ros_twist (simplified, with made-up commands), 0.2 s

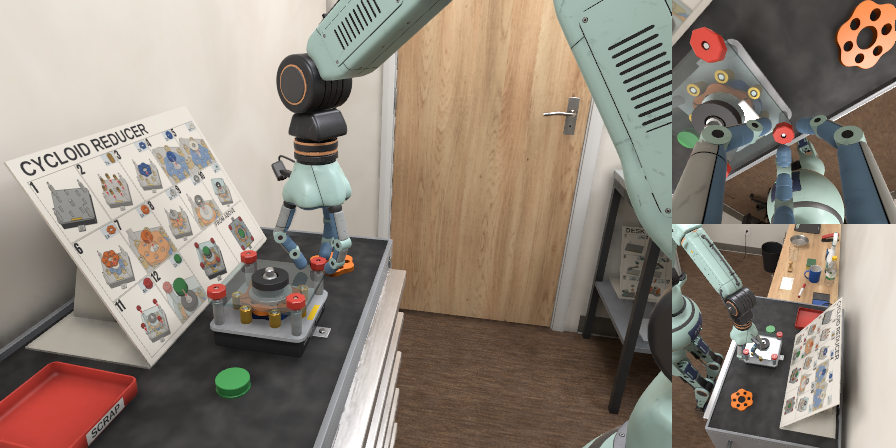R 412 -226 1052, -1 0 -100, -91 -42 1, 34, tips 0 -25 146, 21 12 146, -22 13 147. Base. Camera 222 431 1380, 22 -90 -37, -97 -24 0

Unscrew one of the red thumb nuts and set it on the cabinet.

twist: {linear: {x: 0.000, y: 0.000, z: 0.000}, angular: {x: 0.00, y: 0.00, z: -1.95}}
gripper: {position: 0.034}
thumb: {thumb_x: 0.000, thumb_y: 0.000, thumb_z: 0.000}
index: {index_x: 0.000, index_y: 0.000, index_z: 0.000}
middle: {middle_x: 0.000, middle_y: 0.000, middle_z: 0.000}
cmd_vel: {linear: {x: 0.000, y: 0.000}, angular: {z: 0.00}}
